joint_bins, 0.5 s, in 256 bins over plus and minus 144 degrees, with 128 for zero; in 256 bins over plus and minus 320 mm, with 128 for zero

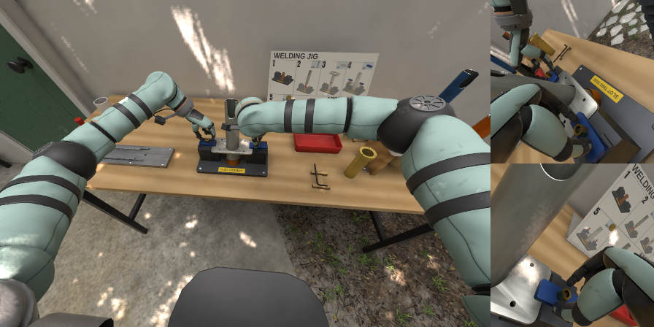R joints 97 27 -88 84 86 -97 131, 571 1 924, 0 -1 -100, 95 -30 0, 14, tips 12 21 104, 12 59 105, 5 36 59. L joints 68 47 -46 68 133 -96 -38, 571 185 924, 0 0 -100, 6 100 0, 15, tips 13 -20 105, 13 -59 106, 6 -36 61. Torso joints 235. Base. Head 5 45. Camera 145 8 1352, 60 6 -79, 8 -100 -1

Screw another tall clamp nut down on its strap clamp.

120 138 136 130 128 162 56 46 128 128 128 128 128 128 128 128 129 124 138 123 154 87 152 191 45 128 128 128 128 128 128 128 128 128 128 128 128 128 128 128
